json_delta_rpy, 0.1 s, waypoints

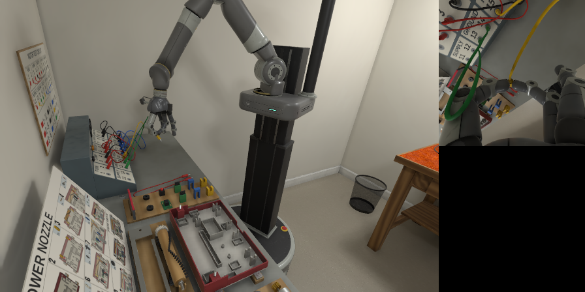R 456 -326 184, 16 2 -99, -96 -25 -16, 3, tips 0 -17 159, 30 94 176, 0 10 161, -30 94 176. Base. Camera 1078 494 609, -73 -54 -43, -62 79 6

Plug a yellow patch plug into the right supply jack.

{"arm": {"position": {"x": 33.5, "y": 17.6, "z": -0.3}, "rotation": {"roll": -10.7, "pitch": -12.4, "yaw": -5.8}, "grip": 0.00, "thumb": {"thumb_x": 0.0, "thumb_y": 15.8, "thumb_z": -10.2}, "index": {"index_x": 0.0, "index_y": 0.8, "index_z": -0.1}, "middle": {"middle_x": 0.0, "middle_y": -24.0, "middle_z": -16.9}, "ring": {"ring_x": 0.0, "ring_y": 1.3, "ring_z": -0.3}}}
